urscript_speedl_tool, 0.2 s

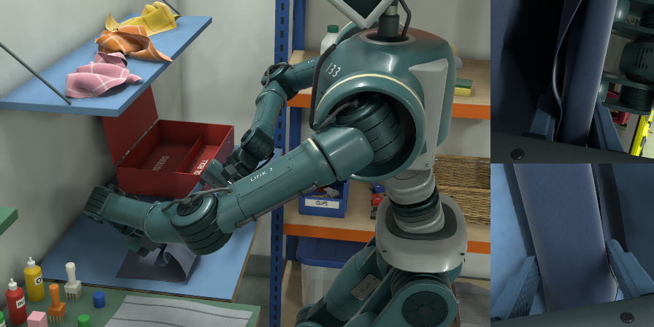R -103 756 1342, -63 75 -21, -78 -61 14, 66. L -116 763 1214, 79 59 16, 61 -78 -11, 25. Base. Camera 799, 0 42 91, 100 0 0

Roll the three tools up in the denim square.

speedl(in_tool([0.000, 0.005, 0.003, 0.00, 0.00, 0.00]), a=5) # right
rq_move(111) # right
speedl(in_tool([0.000, 0.000, 0.000, 0.00, 0.00, 0.00]), a=5) # left
rq_move(211) # left
set_base([0.000, 0.000, 0.00])
